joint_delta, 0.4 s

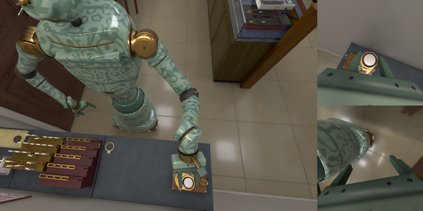R joints 6 55 -73 85 -138 31 0, 127 -320 546, -10 23 -97, 48 -84 -25, 110. L joints 36 41 -1 107 66 -105 -129, 584 429 1040, 71 10 -70, 14 -99 0, 48. Torso joints 326. Base. Camera 539 338 1650, -40 -6 -92, -6 100 -4

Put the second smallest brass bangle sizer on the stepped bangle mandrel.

R500501500501499501501500 L470488509497468536475494 B500500500
